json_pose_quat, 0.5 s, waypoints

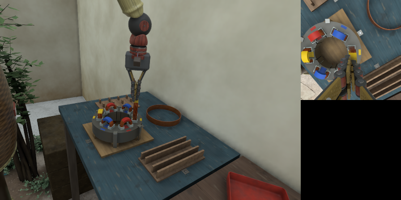R 614 -89 194, 1 0 -100, 87 -50 1, 0. Base. Camera 245 -685 509, 55 72 -42, 82 -56 10
{"arm": {"position": [0.614, -0.089, 0.194], "rotation": [0.002, 0.866, 0.500, 0.004], "gripper": 0.000}, "base": [0.000, 0.000, 0.000]}

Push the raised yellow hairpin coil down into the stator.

{"arm": {"position": [0.612, -0.090, 0.151], "rotation": [0.001, 0.866, 0.500, 0.001]}}
